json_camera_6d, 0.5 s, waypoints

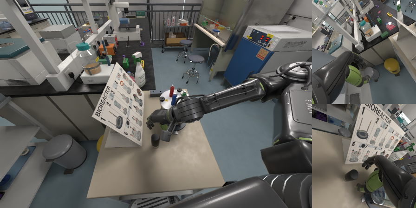R 9 118 509, 1 69 72, -81 -42 42, 58, tips 15 11 124, 24 83 125, 6 83 125, -10 40 66, -21 39 59. L -476 -42 257, -1 70 72, 25 70 -67, 32, tips 15 -23 124, 21 -71 125, 4 -70 125, -12 -71 121, -27 -72 109. Base. Head -15 46. Camera 582, 0 -69 -72
{"right": {"position": [0.009, 0.118, 0.509], "rotation": [-0.591, 0.584, -0.557, -0.807, -0.420, 0.416], "gripper": 0.058, "thumb": [0.015, 0.011, 0.124], "index": [0.024, 0.083, 0.125], "middle": [0.006, 0.083, 0.125], "ring": [-0.010, 0.040, 0.066], "little": [-0.021, 0.039, 0.059]}, "left": {"position": [-0.476, -0.042, 0.257], "rotation": [0.967, -0.175, 0.186, 0.255, 0.697, -0.670], "gripper": 0.032, "thumb": [0.015, -0.023, 0.124], "index": [0.021, -0.071, 0.125], "middle": [0.004, -0.070, 0.125], "ring": [-0.012, -0.071, 0.121], "little": [-0.027, -0.072, 0.109]}, "base": [0.000, 0.000, 0.000], "head": [-0.260, 0.803]}

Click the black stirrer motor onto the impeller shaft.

{"right": {"position": [0.000, 0.137, 0.512], "rotation": [-0.590, 0.583, -0.559, -0.808, -0.422, 0.412], "gripper": 0.058, "thumb": [0.015, 0.011, 0.124], "index": [0.024, 0.084, 0.125], "middle": [0.006, 0.083, 0.125], "ring": [-0.010, 0.041, 0.065], "little": [-0.021, 0.039, 0.059]}, "left": {"position": [-0.476, -0.042, 0.257], "rotation": [0.967, -0.175, 0.186, 0.255, 0.697, -0.670], "gripper": 0.032, "thumb": [0.016, -0.024, 0.124], "index": [0.021, -0.071, 0.125], "middle": [0.004, -0.070, 0.125], "ring": [-0.012, -0.071, 0.121], "little": [-0.027, -0.073, 0.109]}, "base": [0.000, 0.000, 0.000], "head": [-0.257, 0.803]}
